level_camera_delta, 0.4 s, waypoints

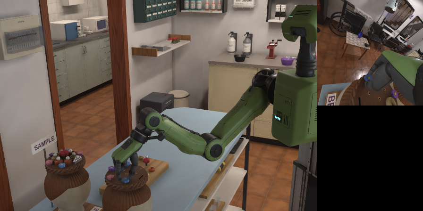R -130 666 1145, -3 100 0, -86 -3 -51, 8, tips 14 31 124, 15 62 125, 7 45 62, -10 43 56. Base. Camera 1734, -1 33 94, 100 3 0

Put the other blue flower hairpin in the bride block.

R500517500500500499492t503526490i505474489m500500500r500500500 B500500500
